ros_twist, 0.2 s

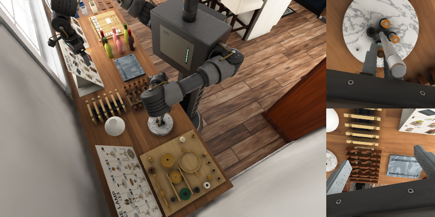R 483 -344 419, 0 0 -100, 0 -100 0, 110. L 320 79 98, 19 9 -98, 43 -90 0, 13. Base. Camera 678 430 1079, -36 -33 -87, -69 72 0

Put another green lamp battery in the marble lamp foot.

right_twist: {linear: {x: 0.000, y: 0.000, z: 0.000}, angular: {x: 0.00, y: 0.00, z: 0.00}}
right_gripper: {position: 0.110}
left_twist: {linear: {x: 0.001, y: 0.003, z: -0.025}, angular: {x: 0.00, y: 0.00, z: 0.00}}
left_gripper: {position: 0.000}
cmd_vel: {linear: {x: 0.000, y: 0.000}, angular: {z: 0.00}}
